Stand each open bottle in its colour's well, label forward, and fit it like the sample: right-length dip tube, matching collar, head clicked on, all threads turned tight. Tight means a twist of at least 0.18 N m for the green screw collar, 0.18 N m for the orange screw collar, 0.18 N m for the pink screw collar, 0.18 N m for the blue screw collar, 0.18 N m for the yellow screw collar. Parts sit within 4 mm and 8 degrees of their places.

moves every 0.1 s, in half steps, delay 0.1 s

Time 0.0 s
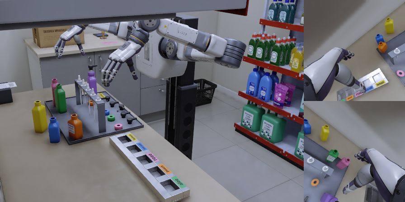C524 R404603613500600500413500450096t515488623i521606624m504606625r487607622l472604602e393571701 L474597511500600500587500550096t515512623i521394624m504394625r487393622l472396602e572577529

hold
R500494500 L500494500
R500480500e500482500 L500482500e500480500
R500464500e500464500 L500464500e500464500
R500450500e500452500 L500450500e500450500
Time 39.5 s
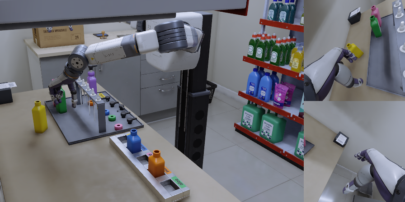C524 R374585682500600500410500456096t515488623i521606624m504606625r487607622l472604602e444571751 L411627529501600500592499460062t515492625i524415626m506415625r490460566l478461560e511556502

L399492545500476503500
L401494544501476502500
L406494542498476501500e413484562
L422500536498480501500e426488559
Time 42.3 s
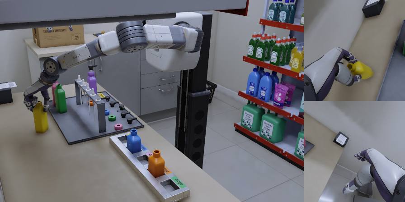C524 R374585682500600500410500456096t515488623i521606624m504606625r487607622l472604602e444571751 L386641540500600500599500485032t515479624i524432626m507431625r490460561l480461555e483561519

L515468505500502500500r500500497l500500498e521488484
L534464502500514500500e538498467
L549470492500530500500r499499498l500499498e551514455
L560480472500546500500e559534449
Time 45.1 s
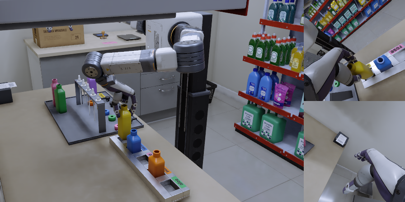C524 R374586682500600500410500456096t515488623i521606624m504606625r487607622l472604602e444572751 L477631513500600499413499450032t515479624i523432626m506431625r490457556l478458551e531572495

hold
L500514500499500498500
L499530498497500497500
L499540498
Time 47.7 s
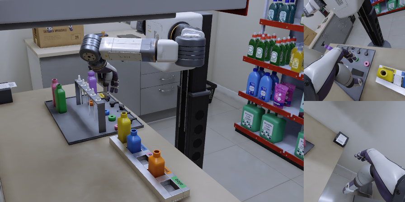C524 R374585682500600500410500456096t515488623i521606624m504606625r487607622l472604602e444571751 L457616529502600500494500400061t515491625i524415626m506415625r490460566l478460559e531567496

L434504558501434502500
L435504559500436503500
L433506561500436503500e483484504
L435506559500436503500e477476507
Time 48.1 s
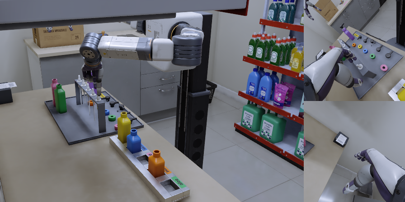C524 R374585682500600500410500456096t515488623i521606624m504606625r487607622l472604602e444572751 L444617541502600501540500408061t515491625i524415626m506415625r490460566l479461560e527566496

L435504559498434501500
L435504559498434501500
L435504559500436503500
L436504558500436503500
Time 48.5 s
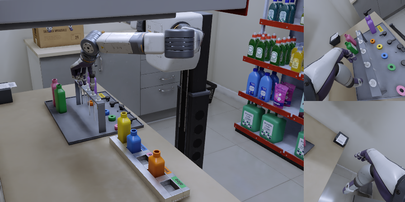C524 R374585682500600500410500456096t515488623i521606624m504606625r487607622l472604602e443572751 L430618553502600501577500436061t515491625i524415626m506415625r490460566l479461560e519559499

L436504558498436501500e429436540
L435504559498436501500
L433504561497436503500
L433506561497436503500
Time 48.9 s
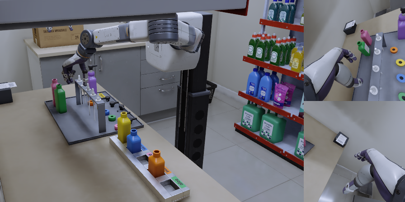C524 R374585682500600500410500456096t515488623i521606624m504606625r487607622l472604602e444571751 L419618564501600502596499471061t515491625i524415626m506415625r490460566l479461560e503547509

L434504558498436501500
L434504558498434501500
L434504558498434501500e405488595
L436506558498434501500e410492604
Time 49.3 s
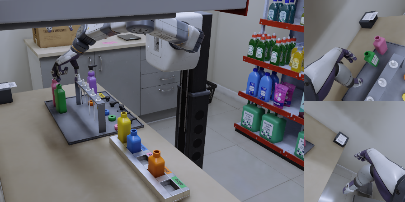C524 R374585682500600500410500456096t515488623i521606624m504606625r487607622l472604602e444571751 L405619575500600501599500516061t515491625i524415626m506415625r490460566l479461560e483544526

L442512553498436501500e419502605
L462522536498446501500
L483530517498460501500
L497524503500478500500
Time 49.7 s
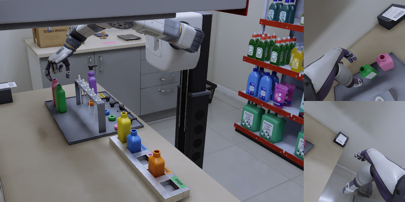C524 R374586682500600500410500456096t515488623i521606624m504606625r487607622l472604602e444571751 L395622585500600500584500555061t515491625i524415626m506415625r490460566l479461560e470546543

hold
hold
L500500500
L500502500t500496500i500503500m500505500
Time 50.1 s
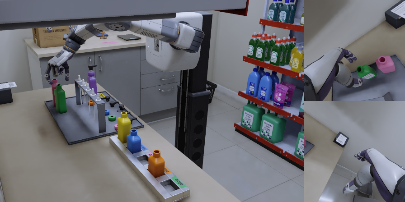C524 R374585682500600500410500456096t515488623i521606624m504606625r487607622l472604602e444571751 L395625585500600500580500560061t515491625i524415626m506415625r490460566l479461560e470547543

L500518500
L499536498t500496500i500503500m500505500
L499550498t500496500i500504500m500505500
L499552498t500496500i500504500m500505500e488550492
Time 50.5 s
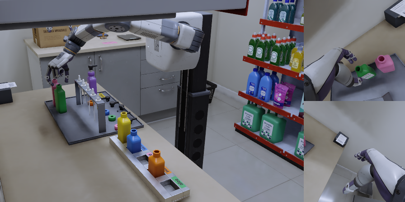C524 R374585682500600500410500456096t515488623i521606624m504606625r487607622l472604602e444571751 L395629585500600500580500560053t515487625i524418626m506421625r490460566l479461560e468550543

L500548500t500496500i500505500m500505500
L500540500t500496500i500506500m500505500
L500524500t500496500i500506500m500505500
L500510500t500496500i500507500m500505500
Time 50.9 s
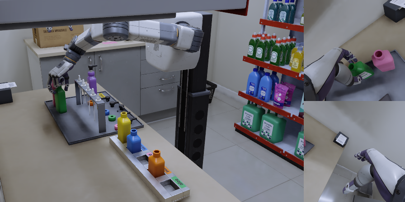C524 R374585682500600500410500456096t515488623i521606624m504606625r487607622l472604602e444571751 L395639585500600500580500560040t515482625i524426626m506428625r490460566l479461560e467558542

L500502500t500495500i500507500m500505500
Lt500499500i500507500m500501500
Lt500495499i500504499m500502499
Lt501485497i499506498m500506498r500499498l500500498
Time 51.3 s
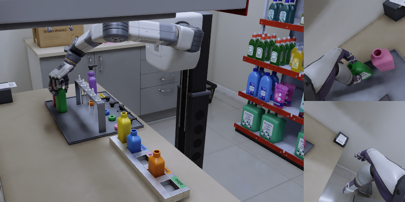C524 R374585682500600500410500456096t515488623i521606624m504606625r487607622l472604602e444571751 L395639585500600500580500560035t515481625i524432626m506431625r490460566l479461560e467558542

Lt502476495i499510497m500509497r500500497
Lt502476494i498512497m500510497r500500497l501500497
Lt502476493i498513496m500512496r500500497
Lr500500497l501499497
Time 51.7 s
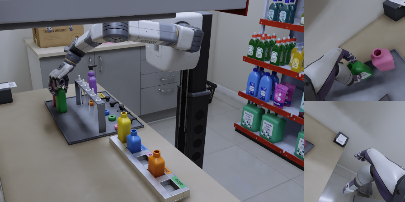C524 R374585682500600500410500456096t515488623i521606624m504606625r487607622l472604602e444571751 L395639585500600500580500560033t515479624i524431626m506431625r490460563l479461557e467558542

Lt502476494r500500497
L500498500r500500497l500500498
L503482497r500500497l500500498
L506462489
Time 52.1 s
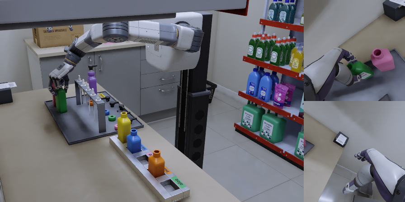C524 R374586682500600500410500456096t515488623i521606624m504606625r487607622l472604602e444571751 L395638584500600500580500560032t515479624i523432625m507432625r491460559l479460554e467557542

L523458462
L539466432m499511496r499499499l500499498e548468437
L552476410500502500500e562472422
L555478402e572474419
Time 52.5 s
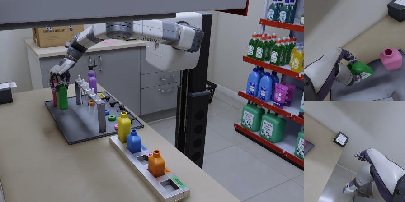C524 R374586682500600500410500456096t515488623i521606624m504606625r487607622l472604602e444571751 L400631575500600500580500560032t515479624i523432625m506432625r490459557l479460552e476551531

L558482399t503475493r500499499l500499499e579480421
L559484404502502499500e585486424
L559482406e588488431
L559482406r500498499e591492437
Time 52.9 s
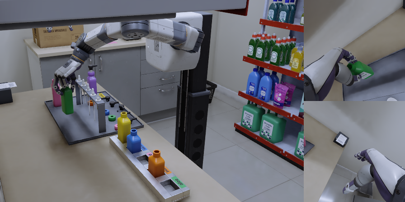C524 R374585682500600500410500456096t515488623i521606624m504606625r487607622l472604602e444571751 L414627553500600501581500558032t515479624i523431625m506432625r490458556l478458551e493548515

L561482405e598496442
L563482405499502498500e602502446
L566482408e607504452
L566482411500502500500e609522455
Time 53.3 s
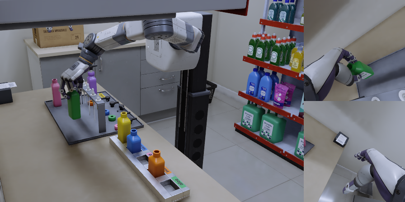C524 R374585682500600500410500456096t515488623i521606624m504606625r487607622l472604602e444571751 L427623533500600500582500557032t515479624i523431625m506432625r490457556l478458551e514548504

L567480410e618536459
L570482410500502500500
L571480411
L571482414
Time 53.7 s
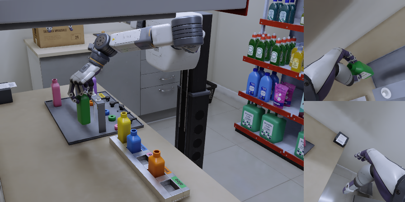C524 R374586682500600500410500456096t515488623i521606624m504606625r487607622l472604602e444571751 L439620517499600500583500556032t515479624i523431625m506432625r490457556l478458551e538555497

L573482416
L574482414499502498500
L574480414
L574482414500502500500
